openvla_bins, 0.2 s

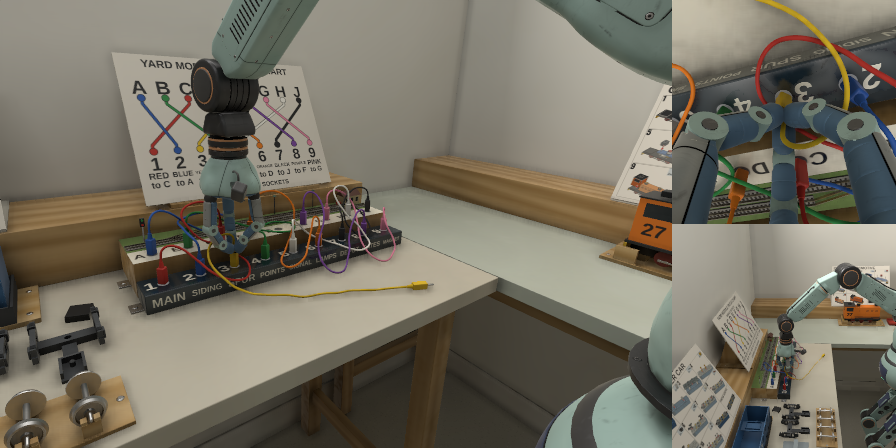R -172 35 658, -4 94 33, -99 -8 12, 1, tips 0 -8 145, 7 3 144, -7 4 144. Base. Camera 326, 4 -94 -33

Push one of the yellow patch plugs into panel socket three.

128 126 127 128 128 128 0 128 128 128 128 128 128 128 128 128 128 128 128
